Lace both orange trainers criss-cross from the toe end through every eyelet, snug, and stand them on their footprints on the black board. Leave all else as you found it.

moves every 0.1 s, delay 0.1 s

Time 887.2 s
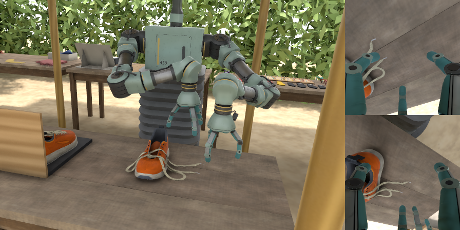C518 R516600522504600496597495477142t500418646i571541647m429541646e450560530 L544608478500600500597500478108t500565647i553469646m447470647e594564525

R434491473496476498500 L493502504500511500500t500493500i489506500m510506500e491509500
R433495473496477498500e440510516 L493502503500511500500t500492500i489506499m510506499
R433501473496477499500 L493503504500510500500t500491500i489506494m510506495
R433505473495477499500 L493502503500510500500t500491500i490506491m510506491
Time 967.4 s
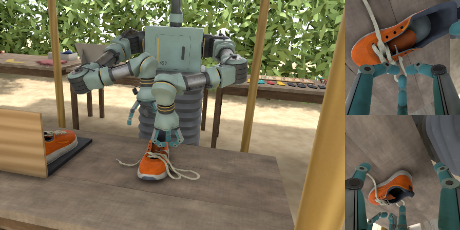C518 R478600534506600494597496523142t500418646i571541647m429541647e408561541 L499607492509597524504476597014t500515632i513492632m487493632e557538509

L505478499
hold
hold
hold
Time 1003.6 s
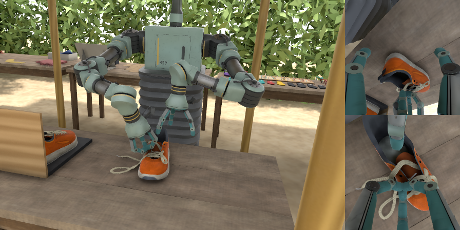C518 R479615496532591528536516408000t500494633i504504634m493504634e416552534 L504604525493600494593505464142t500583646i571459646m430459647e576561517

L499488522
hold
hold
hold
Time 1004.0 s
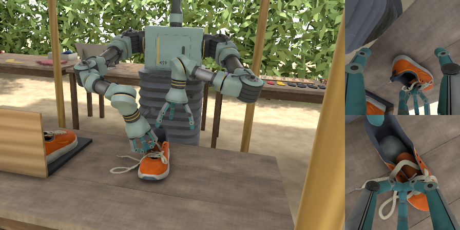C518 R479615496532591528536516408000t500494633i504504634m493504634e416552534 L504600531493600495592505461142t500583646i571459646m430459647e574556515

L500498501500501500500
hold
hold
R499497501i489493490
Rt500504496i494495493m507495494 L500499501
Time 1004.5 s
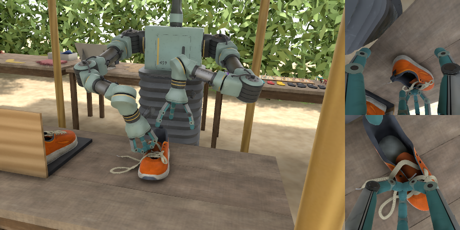C518 R479615496532591528536516408000t500494633i504504634m493504634e416552534 L504600531493600495592505461142t500583646i571459646m430459647e574556515

Rt500497498i502500496m500500497
Rt500492499i508504498m494503498
R500498501t500492500i508504499m493504499
R499497501m495503501
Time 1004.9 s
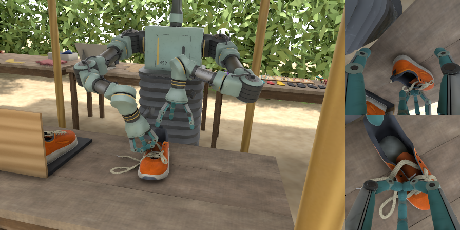C518 R479615496532591528536516408002t500490632i507504632m492505632e416552534 L504600531493600495592505461142t500583646i571459646m430459647e574556515

R498494500
R496491499
R495489498
R495487497
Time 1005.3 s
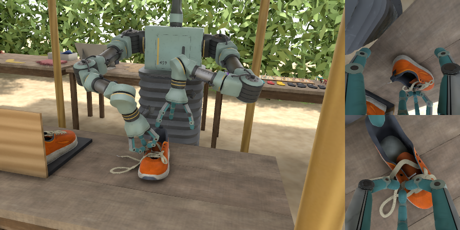C518 R478613496532591528536516408014t500485633i513507632m487508633e415551534 L504600531493600495592505461142t500583646i571459646m430459647e574556515

R495481498
R495475498
R495471499
R495471499
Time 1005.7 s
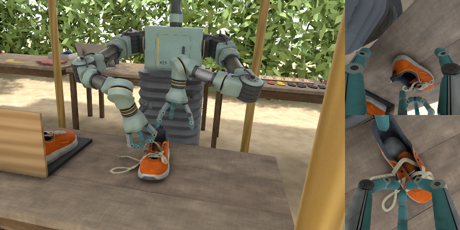C518 R476608494532591528536516408014t500485633i513508632m487508633e414547533 L504600531493600495592505461142t500583646i571459646m430459647e574556515

R497478500
hold
hold
hold
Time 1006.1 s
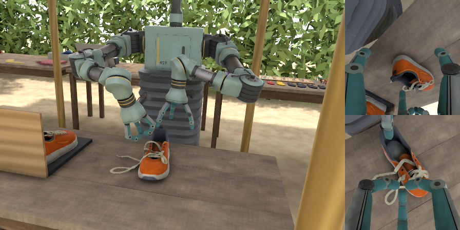C518 R475601494532591528536516408014t500485633i513508632m487508633e412542533 L504600531493600495592505461142t500583646i571459646m430459647e574556515

R500499501
Rt500496500i504502500m496502500
Rt500488500i511506500m489506500
Rt500482503i518510505m482510505
Rt500482509i518511512m482511512
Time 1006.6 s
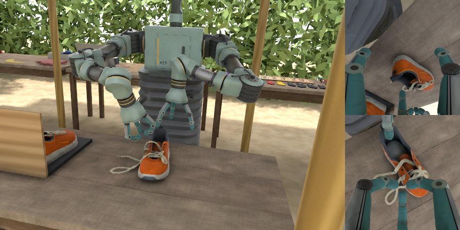C518 R475600494532591528536516408023t500480633i517510632m483510633e413542533 L504600531493600495592505461142t500583646i571459646m430459647e574556515

Rt500474513i522513512m478513512
Rt500472510i523513508m477514508
Rt500474504i525514503m475514503
Rt500474501i525514501m476514501
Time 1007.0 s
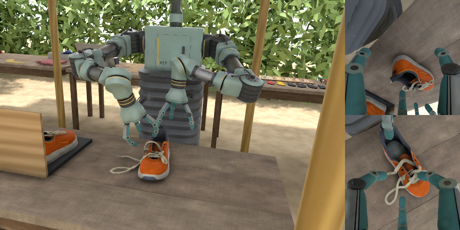C518 R475601494532591528536516408084t500449646i543525646m457525646e413542533 L504600531493600495592505461142t500583646i571459646m430459647e574556515

Rt500478500i521512500m480512500
hold
R498498502499499501500t500493499 L503499499e504506503
R491497509496495503500t500497499m499500500 L516499487501499502500e524510510
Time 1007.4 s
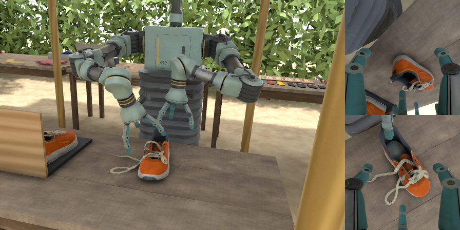C518 R475601494532591528536516408142t500420647i570540647m430541647e413542533 L504600531493600495592505461142t500583646i571459646m430459647e574556515

R483495517493490507500t500499500 L531499472501498503500e544513518
R479494525490487510500 L541499458502497505500e555515525
R481494530490485511500 L542500451502496505500
R489495533490484512500e488494505 L535500445502496506500
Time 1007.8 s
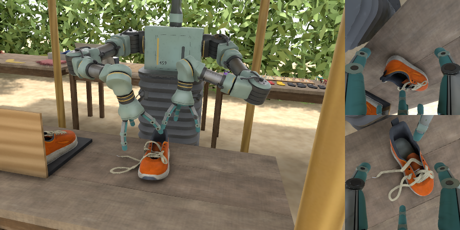C518 R470600498523594525543513411142t500417647i572541647m429541647e408540534 L511600524490599496592508462142t500583646i571459646m430459647e585559519

R498496535491484512500e496493501 L524500441502497506500
R511497533492484512500 L509500439502497506500
R521498530493484512500 L495500439502497505500
R528499526494484513500 L479500442501497505500e465508488
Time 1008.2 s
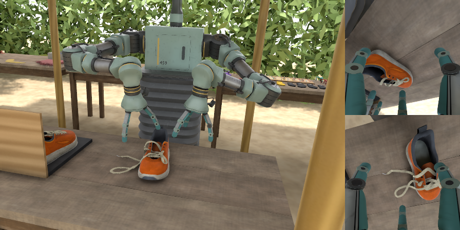C518 R468599509506598516557510418142t500418647i571541647m429541647e405537536 L520601504483599499593516466142t500583646i571459646m430459647e594563525

R532499522494484513500 L468499446501497505500e453507484
R534500519494484514500 L458499452501497505500
R535500517495484514500 L451499457502497505500
R536500516496484514500 L446498462501497506500
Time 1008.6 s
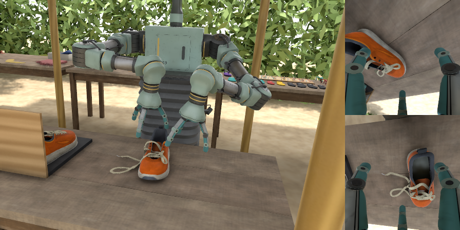C518 R478599516488599509570515430142t500418647i571541647m429541647e418532529 L512601485477597501593522470142t500583646i571459646m430459647e581564521

R534502514496485513500 L446500468501497505500
R523510510497490509500 L459509481500498504500
R511521505499495505500e520520499 L476519494
R501528502 L490528503
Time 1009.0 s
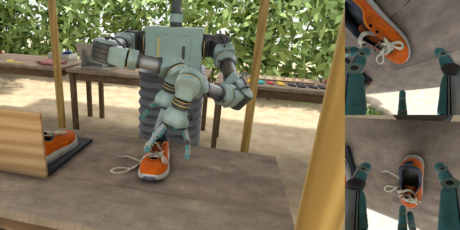C518 R489600520472596501578523442142t500418647i571541647m429541647e438528524 L495602473472596503592528474142t500583646i571459646m430459647e563563516

R498531500 L495529506e491521510
R497525500 L496524505
R498517501 L497516503
R498510501 L498510502
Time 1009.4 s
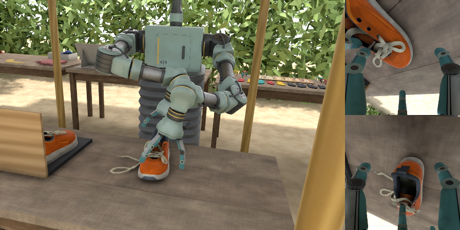C518 R489610520470596501578525443142t500418647i571541647m429541647e439537525 L492612474471596503592529474142t500583646i571459646m430459647e560570520

R499508502 L499508501
R499509501 L499509502
R499508501 L499508501
R498508501 L499507500
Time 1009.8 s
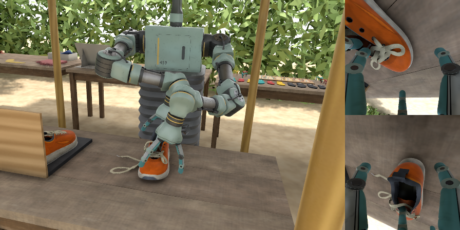C518 R489614520471596501578525443142t500418647i571541647m429541647e439540525 L492616474471596503592529474142t500583646i571459646m430459647e559572521

R498507501 L498506499
R498507501 L498506499
R498506501 L498506500
R498506501 L498506501
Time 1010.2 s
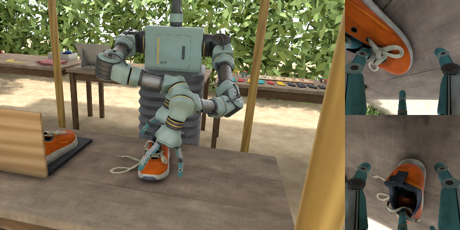C518 R489617520471596501578525443142t500418647i571541647m429541647e438543526 L491619474471596503592529474142t500583646i571459646m430459647e558573521

R498506501 L498505502
L498503502
R499502501m499501499
R499500501
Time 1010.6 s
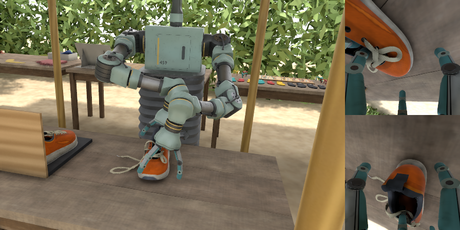C518 R488619520471596501578525443142t500418647i571541647m429541647e438545526 L491621474471596503592529474142t500583646i571459646m430459647e557574522

hold
hold
L500499503i500501501
R500499500 L500499504
R500499499 L501499505
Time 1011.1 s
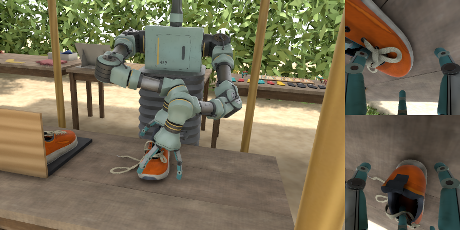C518 R488619520471596501578525443142t500418647i571541647m429541646e438545526 L490621474471596503592529474142t500583646i571458646m430459647e557574522

R500499498 L501499506
R499499497m500500501 L500499506i499502500
R499499496 L500499506
L500499505500500500500
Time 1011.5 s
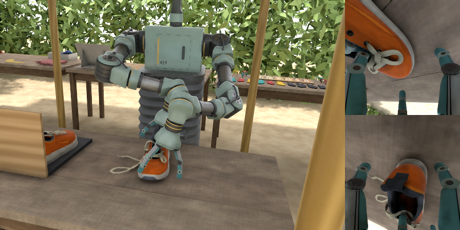C518 R488619519471596501578525443142t500418647i571541647m430541647e438545526 L491621475471596503592529474142t500583646i570459647m430459647e558575523

Rm498501499 L500498504i502500499
R500497500500500499500m496502498 L501496503500500499500i504500498
R500495500499500498500 L501494502500500498500i506499498
R501494501499500496500m495503497 L502493502500500496500i507499498
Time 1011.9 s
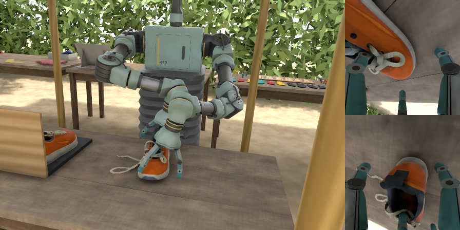C518 R488619518471596501578524443142t500418647i571541647m432539648e438545526 L491621476471596503592529475142t500583646i566461648m430459647e558575523

R501495501499500496500m494503497 L502494502500500495500i508499498
R502496501500500495500m494504497 L502494503499501495500i508499497
R502496501500500495500m493504497 L502495503499501495500
R502496501500500495500 L503495503499501495500i509499497
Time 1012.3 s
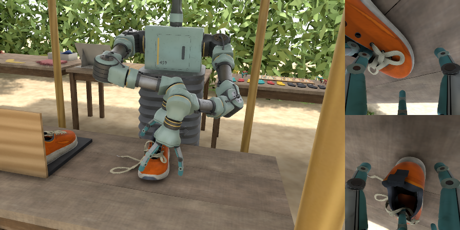C518 R489618519475597500579521443142t500418647i571541647m432539648e436545526 L491619476476597502594524475142t500582646i567459648m430459647e558573521

R502495500500500495500m493505496 L503494502500501495500i510499496
R502495500499500494500m493505496 L503493502500501494500i510499496
R502494500499500493500m492505496e487508504 L503492503500501494500i511499496
R502494500499500493500m492505496e486510505 L502492503500501493500
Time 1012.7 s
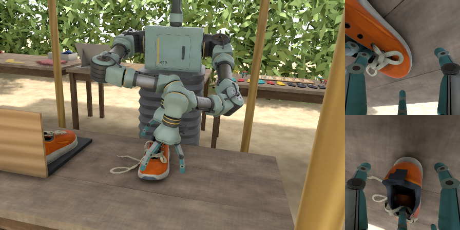C518 R490617519481598500580516443142t500418647i571541647m431539647e433546527 L493618476481598501595519475142t500582646i568459648m430459647e557571520

R502493500499500493500m491506496 L502491503499501493500i512499495
R502491500499500495500 L501489504
R501488500m491506495 L501487504500501497500i512498495
R501486500500500498500m490505495 L501486504
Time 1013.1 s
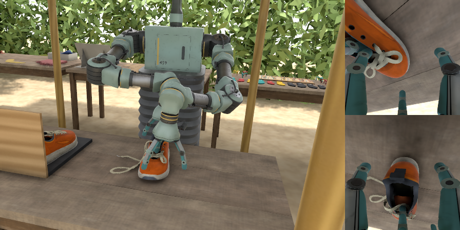C518 R491615519489599499581509443142t500418647i571541647m431541648e429548528 L494616476489599500596511475142t500582646i569460648m430459647e556568518

R501485499 L501485503501501499500i513497494
R501485499m489505494 L500484503501501499500i513497494
R500484499499500499500 L500483503
R502482500m489505494 L502482504500501499500i514496493
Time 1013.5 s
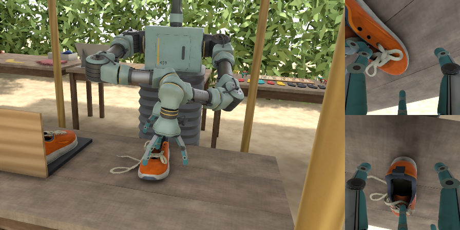C518 R491611519490600499582508443142t500418647i571541647m431541647e428545528 L494611476491600500596509475142t500582646i569461648m430459647e556565517

R503480500m488506494 L504480505
R505478501 L505478505i514496493
R505478501 L505479505i514496493
R504484500m487506494 L504484504
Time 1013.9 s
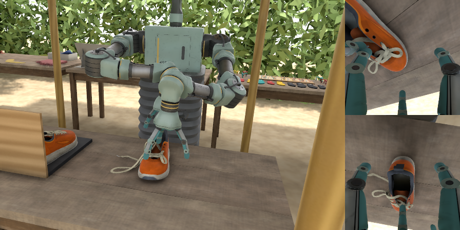C518 R492605520491600499582507443142t500418647i571541647m431540647e428540527 L495606477492600500597508475142t500582646i570460647m430459647e558561515

hold
R500496498m487506493 L500496504i514496493
Rm487506493
Li515495493
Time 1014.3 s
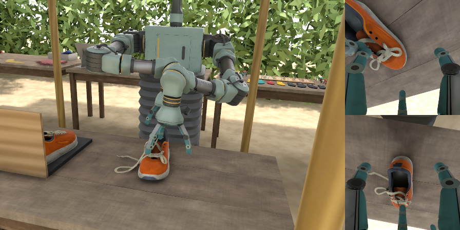C518 R494602520491600499582507443142t500418647i571541647m430541647e429536526 L497602477492600500597508475142t500583646i570460647m430459647e559558514

R500498498m486507492 L500497503
R505494497 L504494502i516495492
R510491494 L510490499
R514488492m485507492 L514488498e507496499
